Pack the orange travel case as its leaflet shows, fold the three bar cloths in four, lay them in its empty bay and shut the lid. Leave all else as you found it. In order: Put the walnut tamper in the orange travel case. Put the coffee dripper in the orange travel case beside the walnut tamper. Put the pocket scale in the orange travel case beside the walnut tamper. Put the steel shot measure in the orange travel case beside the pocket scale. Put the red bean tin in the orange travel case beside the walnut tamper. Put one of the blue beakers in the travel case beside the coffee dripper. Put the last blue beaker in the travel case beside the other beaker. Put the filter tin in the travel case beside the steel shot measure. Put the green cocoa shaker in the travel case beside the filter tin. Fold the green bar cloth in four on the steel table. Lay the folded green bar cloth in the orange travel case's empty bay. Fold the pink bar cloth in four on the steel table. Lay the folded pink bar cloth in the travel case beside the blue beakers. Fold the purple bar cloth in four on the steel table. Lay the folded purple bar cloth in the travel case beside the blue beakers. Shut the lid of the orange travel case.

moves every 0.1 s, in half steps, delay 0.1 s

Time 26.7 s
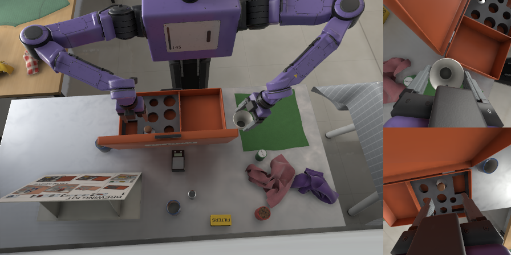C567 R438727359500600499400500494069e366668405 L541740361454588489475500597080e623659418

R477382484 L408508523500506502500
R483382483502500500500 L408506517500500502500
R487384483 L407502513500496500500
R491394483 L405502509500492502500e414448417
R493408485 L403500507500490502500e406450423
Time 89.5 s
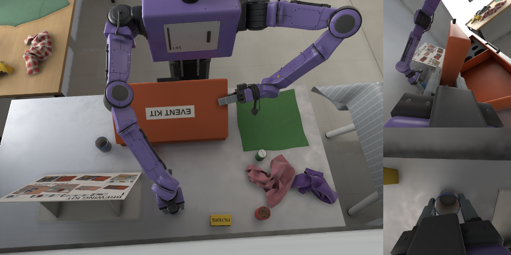C567 R475769277506597476403500474055e433689359 L522735380403513480497577564034e621661411

R500500500500500500495
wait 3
R500488502e490498499
R500472506
R497450510
R497432516
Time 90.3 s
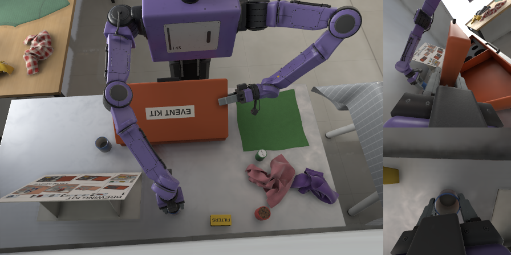C567 R475767278506597476403500474055e430687359 L522735380403513480497577564034e621661411

R494412522
R496396530e444438504
R493386534
R495382540
R493382542
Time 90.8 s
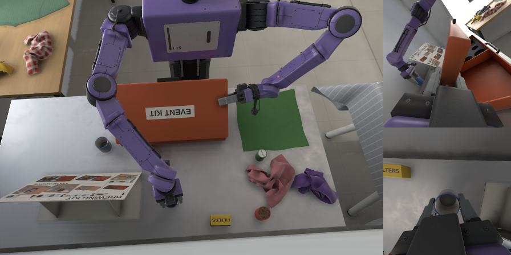C567 R474748283506597476403500474055e418674360 L522735380403513480497577564034e621661411

R495384546
R494386548e456438523
R494386548e460442525
R492386550e462446527
R486388549e464444529
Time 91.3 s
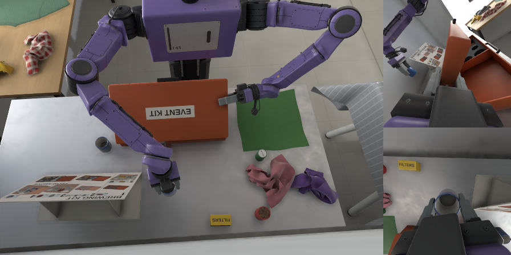C567 R472725292506597476403500474055e409661365 L522735380403513480497577564034e621661411

R480392553e459448535
R472398556e457450539
R463404561e450456544
R453408565e446460548 L500498498502500500500
R447412566e442466554 L501492492508500501500
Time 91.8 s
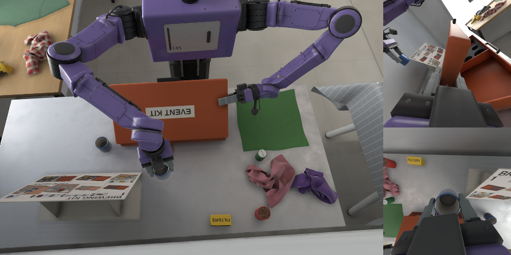C567 R467704303506597476403500474055e399651373 L522735380403513480497577564034e621661411

R441416570e439472558 L499486486514500501500
R439420570 L500478478522500502500
R435426569 L500474472526500500500
R431434569 L499472464532500500500
R423446568 L499472460534500501500
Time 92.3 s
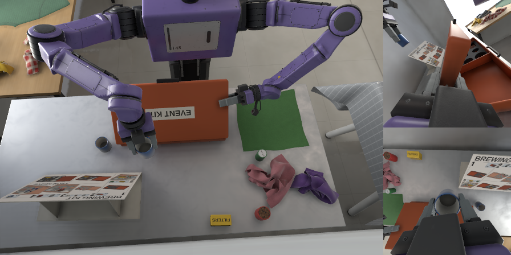C567 R455688317506597476403500474055e387646385 L522732376403514482497568573034e617653407

R415460568 L500472454538500501500
R409472567e434530571 L500472450540500501500
R401484565 L500474444542500501500
R397492564 L501476440544500501500e450462468
R395498564 L501480438544500501500
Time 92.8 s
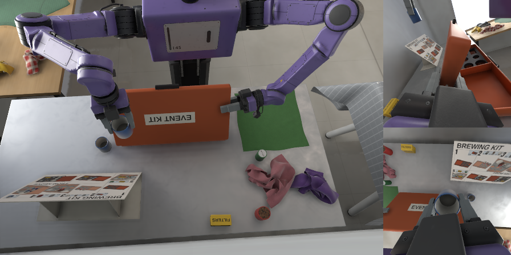C567 R437680330507597475403500474055e373652400 L523726367403518486496546589034e607643400

R395500564 L501482436546500502500
R395498564 L501486436546500502500
R395500562 L501492436546500502500
R403500557 L501496438544500501500
R418500550 L501500440542500501500
